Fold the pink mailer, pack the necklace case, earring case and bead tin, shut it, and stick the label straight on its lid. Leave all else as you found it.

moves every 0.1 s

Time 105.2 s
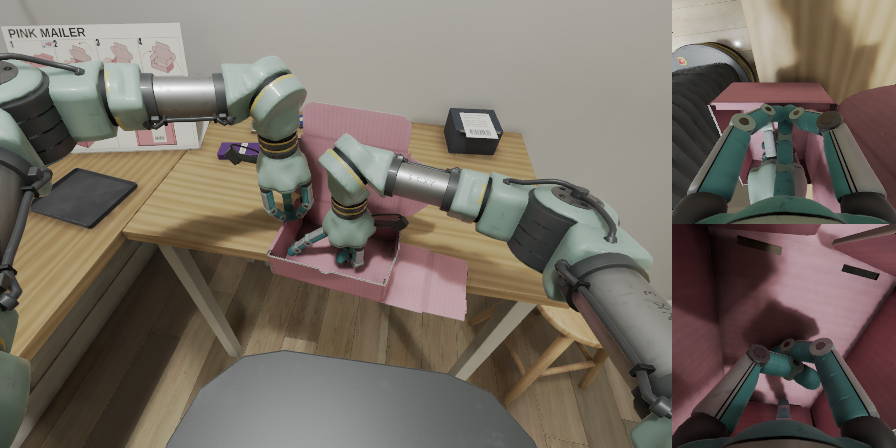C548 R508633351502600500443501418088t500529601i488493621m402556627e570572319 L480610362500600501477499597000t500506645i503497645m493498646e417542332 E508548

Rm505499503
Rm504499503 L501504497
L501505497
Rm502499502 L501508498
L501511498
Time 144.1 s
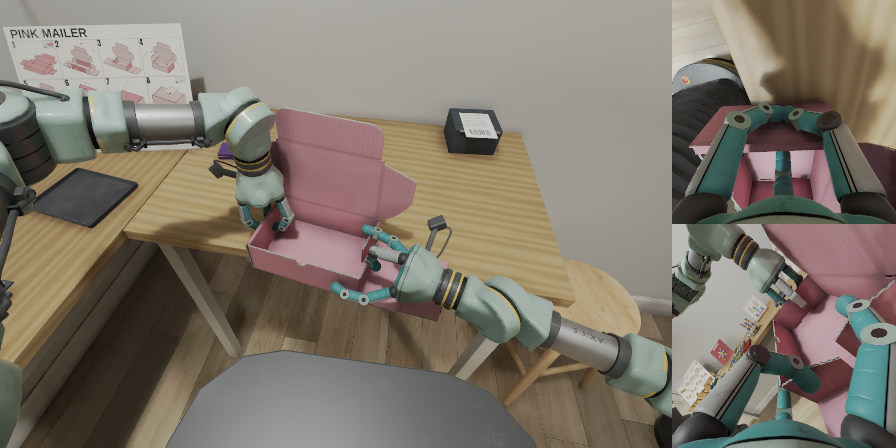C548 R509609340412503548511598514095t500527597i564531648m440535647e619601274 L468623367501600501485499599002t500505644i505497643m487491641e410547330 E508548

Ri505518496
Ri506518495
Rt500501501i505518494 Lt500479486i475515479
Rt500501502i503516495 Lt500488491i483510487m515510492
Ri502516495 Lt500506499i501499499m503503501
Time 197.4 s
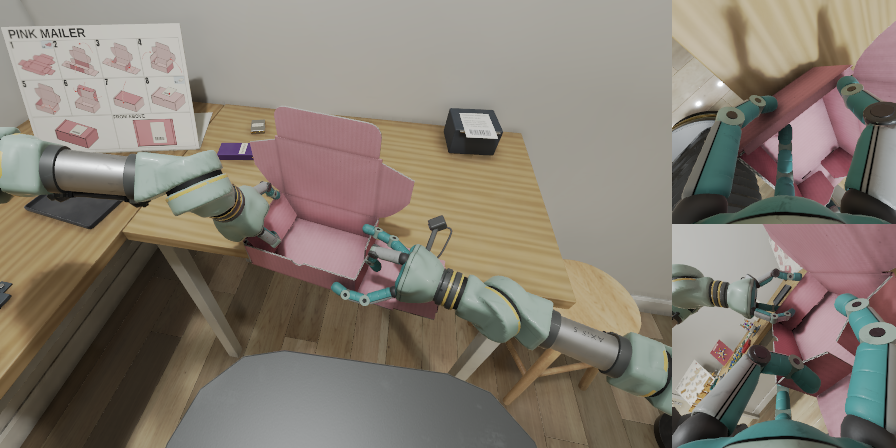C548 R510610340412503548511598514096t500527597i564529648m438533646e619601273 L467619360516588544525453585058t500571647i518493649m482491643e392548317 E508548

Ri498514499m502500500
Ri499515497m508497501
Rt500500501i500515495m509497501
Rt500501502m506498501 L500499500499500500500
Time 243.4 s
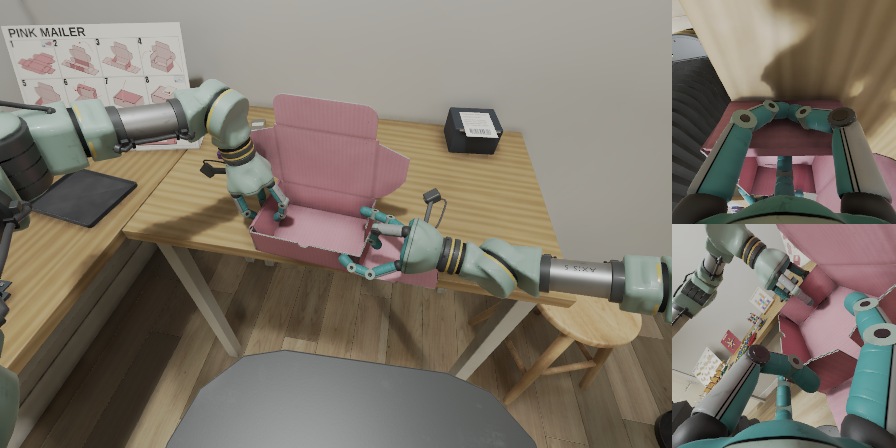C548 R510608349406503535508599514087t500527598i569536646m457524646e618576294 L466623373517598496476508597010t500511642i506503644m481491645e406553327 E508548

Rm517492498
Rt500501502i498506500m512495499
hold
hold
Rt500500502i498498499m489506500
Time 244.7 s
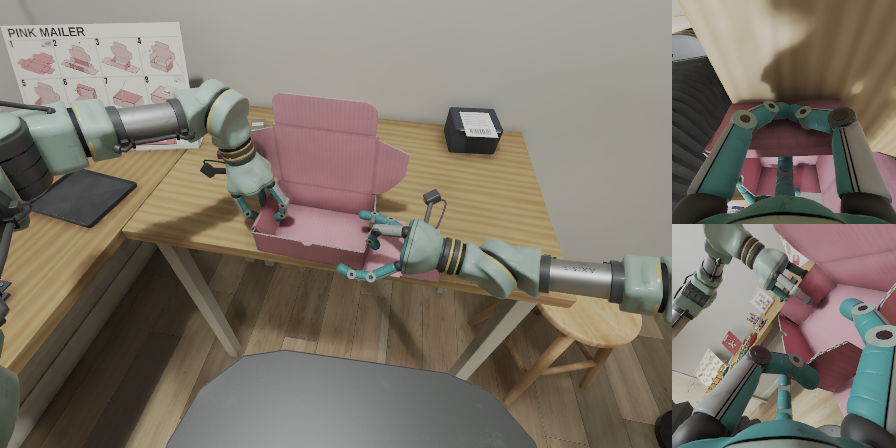C548 R510608349406503535508599512098t500528600i564536646m440535647e618576294 L466623373517598496476508597010t500511642i505503644m480491645e406553327 E508548

Rm494502500
Rt500500499m494503500
Rm495503500
Rt500500501m495503499
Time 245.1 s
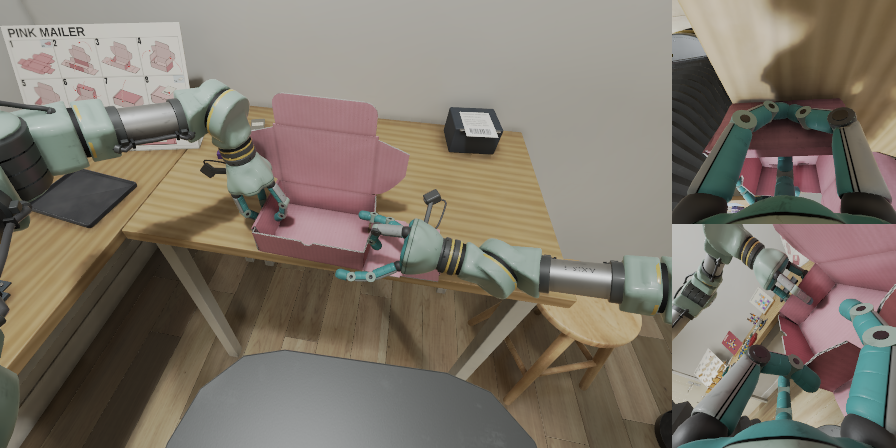C548 R510608349406503535508599512103t500527598i563536647m432539647e618576294 L466623373517598496476508597010t500511642i505503644m480491645e406553327 E508548

Rm494504498
Rt500500502m494504498
Rt500501502m495503498
R500500501t500501500m497502499
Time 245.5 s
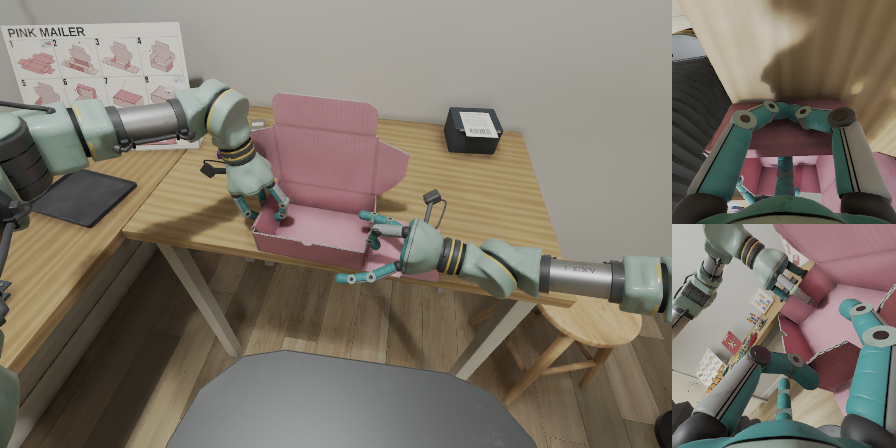C548 R510608349406503535508599512108t500528600i563536647m426543644e618576294 L466623373517598496476508597010t500511642i505503644m480491645e406553327 E508548

Rt500499498
Rt500499497
hold
R499499499i500501499
hold
R499496500i501502498
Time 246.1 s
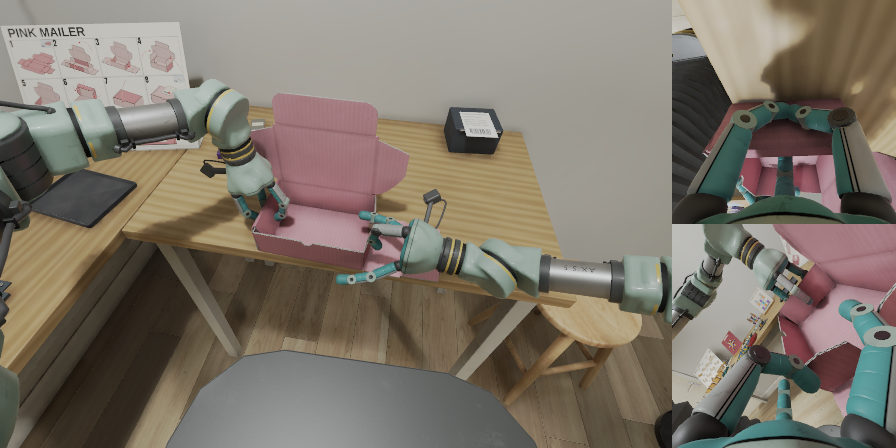C548 R510608349406503535508599512109t500527597i563536646m424544644e618576294 L466623373517598496476508597010t500511642i505503644m480491645e406553327 E508548

R501489502t500500501i501501500
R503486506500499500500i501500500
R507488511500497499500t500500501i500499501
R508494515500496499500t500500501
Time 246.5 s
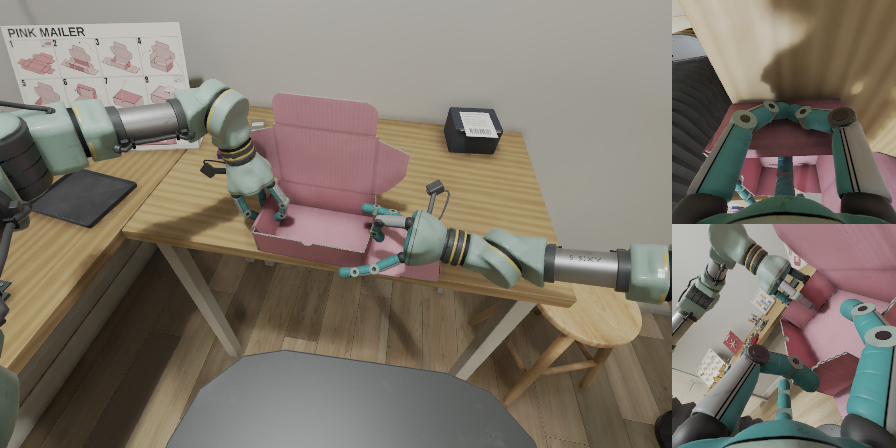C548 R511605351406503534508599512109t500527598i564537646m424544644e618572295 L466623373517598496476508597010t500511642i505503644m480491645e406553327 E508548

R508498516500495500500t500501502
R506504512
R504508507500498500500
R501512502t500499498
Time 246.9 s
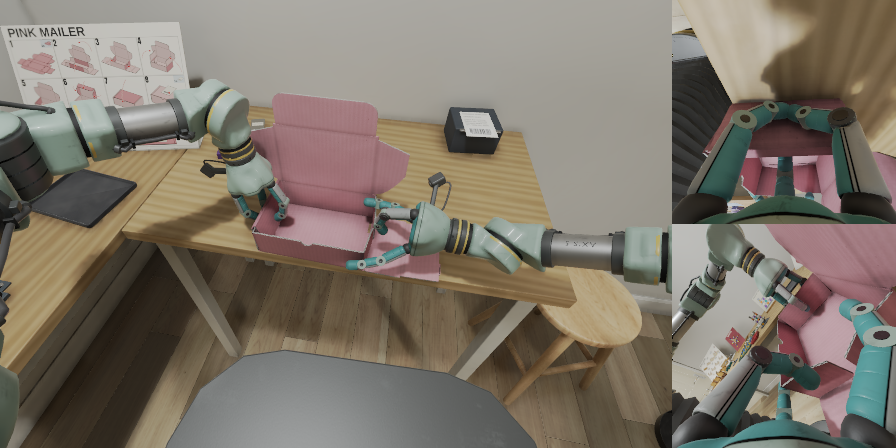C548 R514606356405503530507599513110t500528600i563536647m424544644e616568299 L466623373517598496476508597010t500511642i505503644m480491645e406553327 E508548

R500513500t500499497
R500511499
R500509499i499507499
Ri499514498
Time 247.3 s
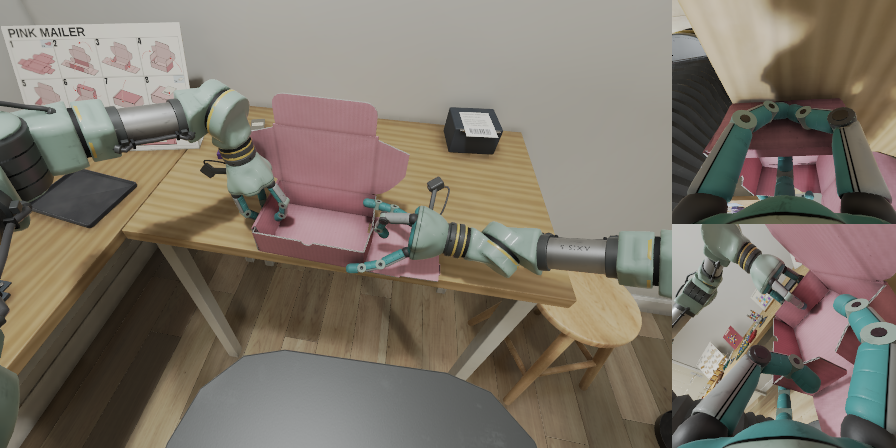C548 R514609356404503529508599515107t500527597i563529647m424544644e615570299 L466623373517598497476508597010t500511642i505503644m480491645e406553327 E508548

Ri502516497
Rt500500501i505517496
Ri507519494
Rt500500501i508519494 L499509498
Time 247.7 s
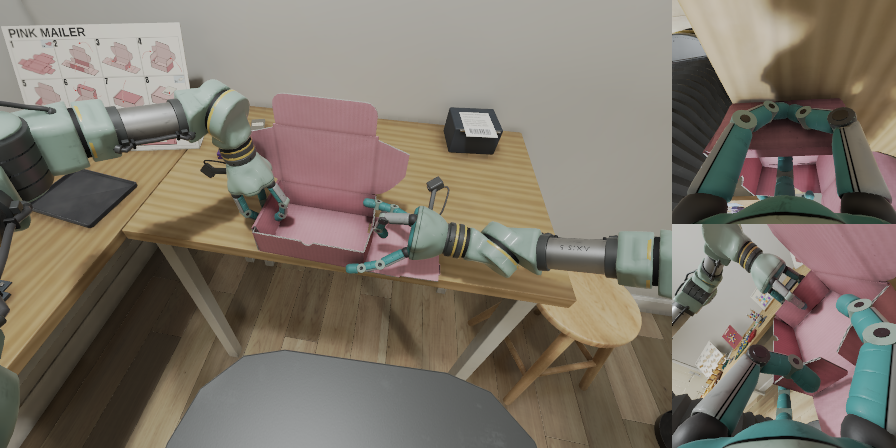C548 R514608356404503529508598516109t500527598i565531646m424544644e615570299 L466623374517598497476507597010t500511642i505503644m480491645e406553327 E508548

Rt500500501i508519494 L499507498
R501505501t500501502i507519494 L499504498
L499502498
Ri506518495 L499500498
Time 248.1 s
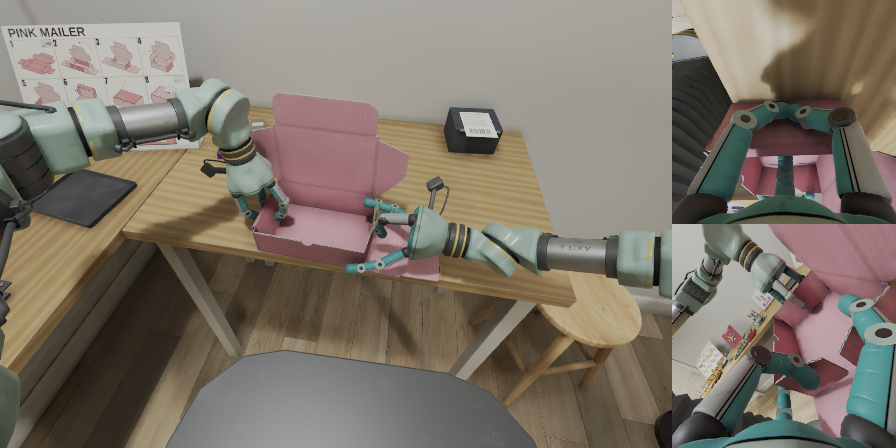C548 R514608356404503529508598516110t500528600i566532646m424544644e615570299 L466623373517599496476508597011t500512642i505503644m480491645e406553327 E508548

Rt500499498i506518496 L499499498
Rt500499497i505517496
Ri504517496 L499499498
Ri503516495
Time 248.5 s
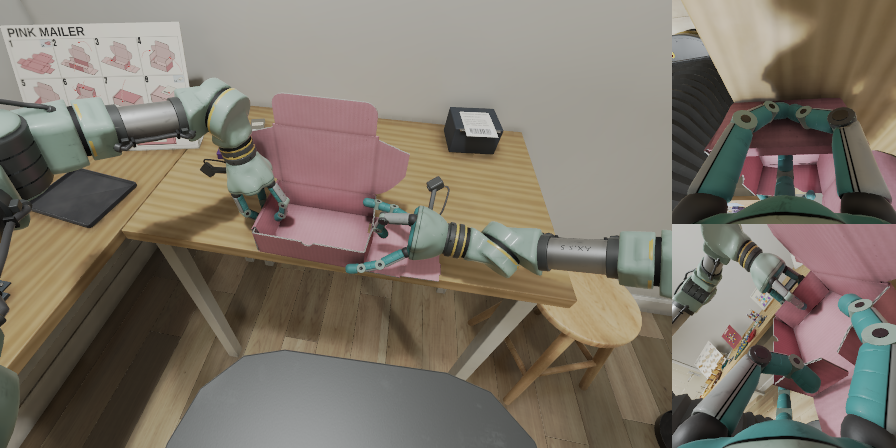C548 R514608355404503529508598516109t500527597i566532647m424544644e615570298 L466623373516599496476508597011t500512642i505503644m480491645e406552327 E508548

Lm532516479
Ri502516495
Rt500500501
Ri504517495 Lt500489494i476507482m526512485
Rt500500501i505518495 Lt500494497i482504488m521509490
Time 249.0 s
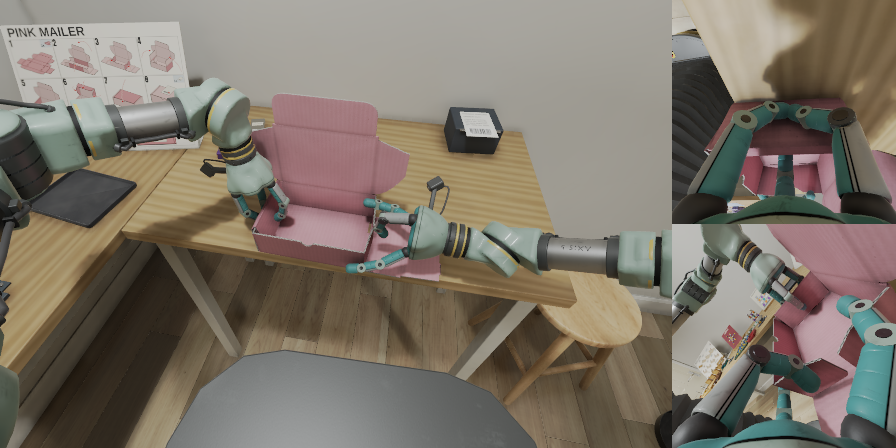C548 R514608355404503529508598516108t500527598i565531646m424544644e615570298 L466623372516599496476508597011t500512642i505503644m480491646e406552327 E508548

Rt500500502i506518496 Lt500497499i485502491m517507492
Ri505517496 Lt500499500i488501493m514505494
Rt500501502i503517497 Lt500500501i490500495m512504495
Rt500501500 Lt500501501i491499496m511503496
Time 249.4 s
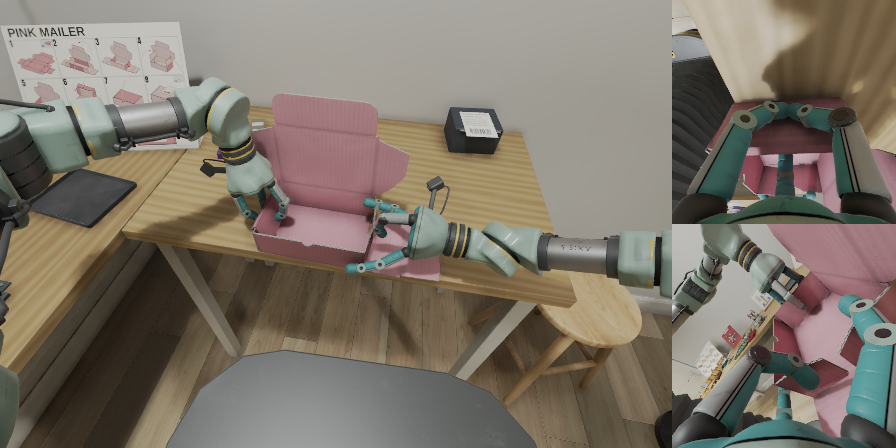C548 R514608355404503529508598516109t500527600i566532646m424544644e615570299 L466623373516599496476508597013t500513643i506503645m479491646e406552327 E508548

Rt500500497i502516497 Lt500501501i492498497m510503497
Rt500499497 Lt500502501i493498497m510502497
Li494498498m509502497
hold
Ri499510499m505497502 Lt500502500
Ri497513498 Li495497498m508502497
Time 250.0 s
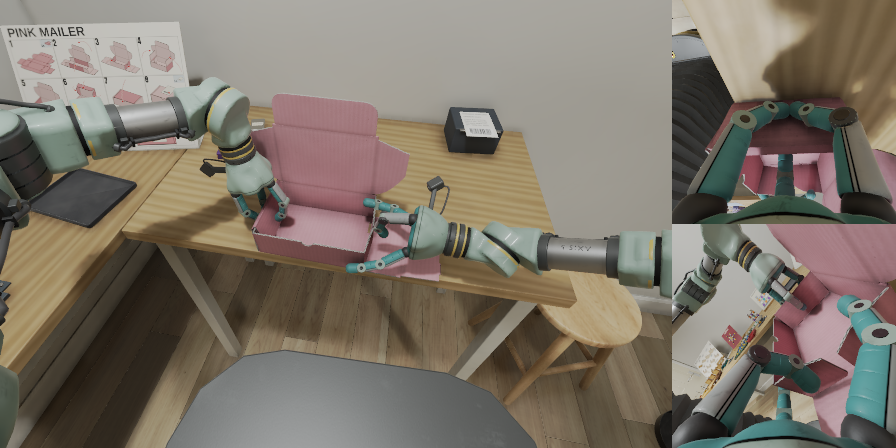C548 R514608355405503529508598516108t500527597i565532647m424544644e615570298 L466623373516599496477508597015t500515644i506502645m478490646e406552327 E508548

Rt500500501i498514497m505497501 Lm508502498
Ri500515496m504497501 Lt500500501
Rt500500501i504517495m504497501
Rt500500501i507518494m505497500
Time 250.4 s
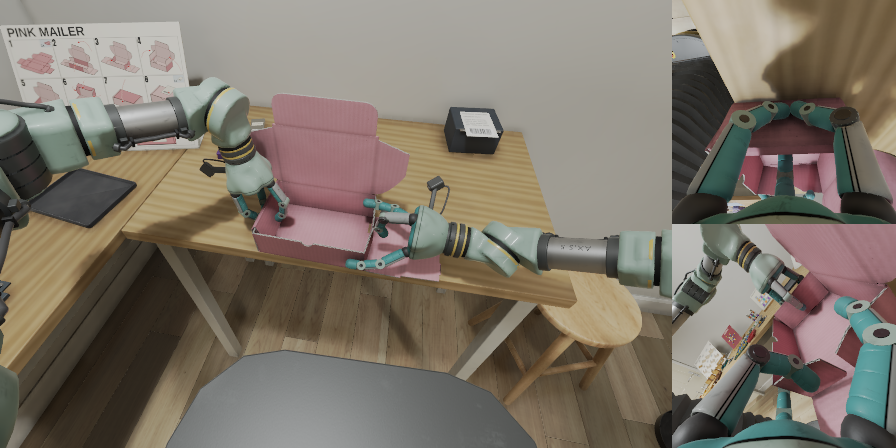C548 R514608356405503530508598516101t500527598i562530647m431540646e615570298 L466623372516599496477508597016t500517645i505502644m478490647e406552327 E508548

Rt500501501i509519494m505497500
Rt500501502m505497500
Rt500500501i505517496m506497501
Rt500499498i503516497m508496501
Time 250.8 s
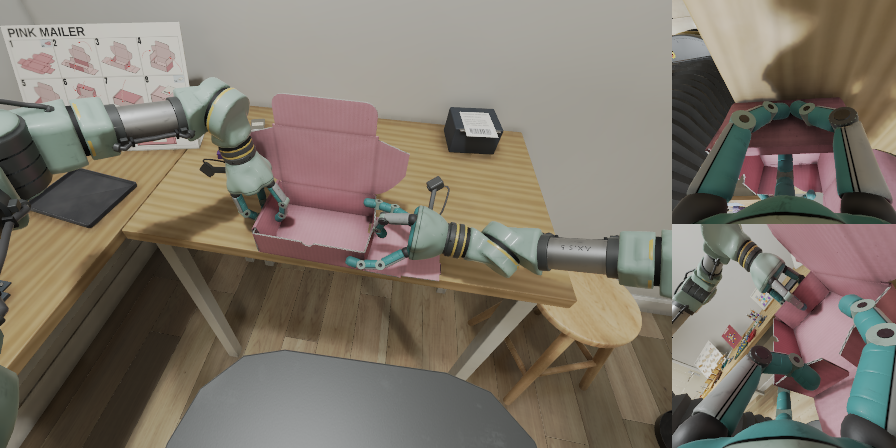C548 R514608355404503529508598516101t500528600i566533646m436537646e615570299 L466623373516599496477508597015t500517645i505502644m478490647e406552327 E508548

Ri501515498m510495501
Rt500499498i500515499m511495502
Ri499514499m512495502
Ri498514499m513495503 Li496498499
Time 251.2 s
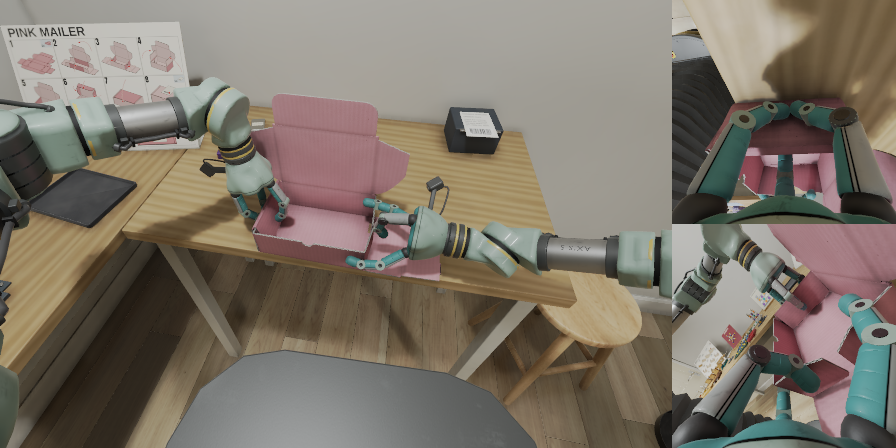C548 R513608355404503529508598516099t500527597i566532647m437535646e615570299 L466623373516599496477508597015t500517645i505502644m478490647e406552327 E508548

hold
hold
Rt500501501i495509498m508497501
Ri497513496
Rt500501501i499514495
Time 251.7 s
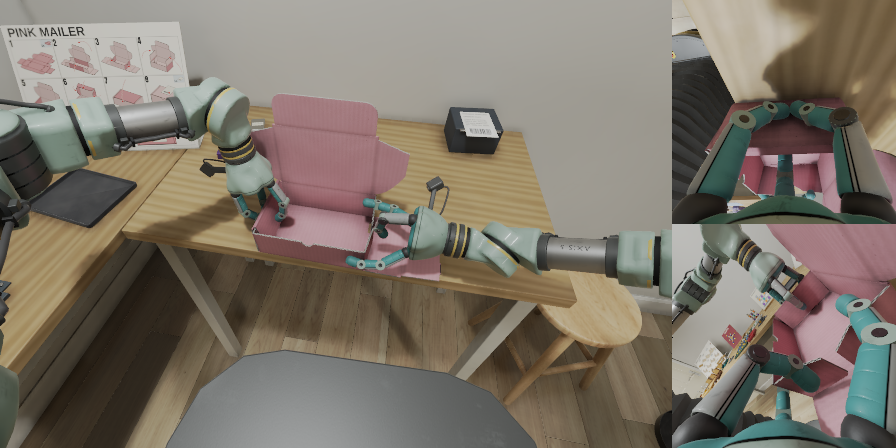C548 R514609355404503529508598516097t500527598i564530647m437535646e615570299 L466623373516599495477508597015t500517645i505502645m478490647e406552327 E508548

Rt500501502m509497501
Ri503516496
Ri504517497
hold
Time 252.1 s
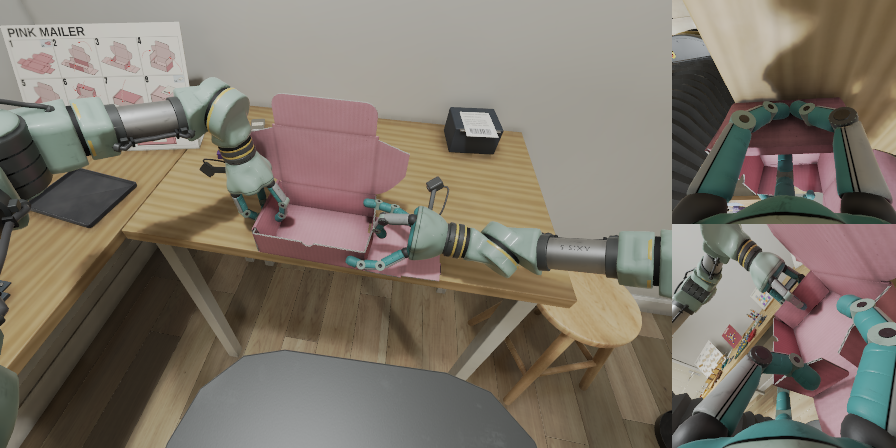C548 R513608355404503529508598516099t500528600i565531645m438535646e615570299 L466623373516599496477508597015t500517645i505502645m478490647e406552327 E508548

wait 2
Lt500501500i498498499m507502498
Lt500504501i505493501m505500499
Lt500507501i514488502m501498500
Lt500507501i515487502m500498500
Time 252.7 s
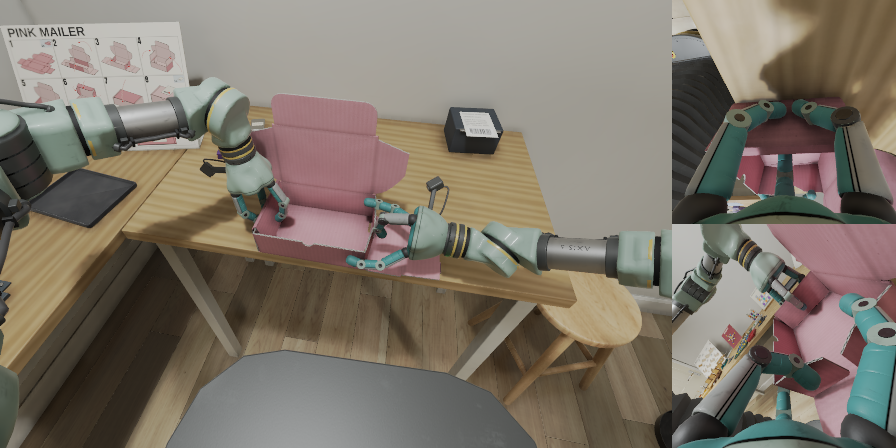C548 R513608355404503529508598516100t500528600i567532645m438535646e615570299 L466623373516599496477508597022t500520646i510496645m478489647e406552327 E508548

Li512490501m501498500
Li506495500
hold
Li501500500m503499499
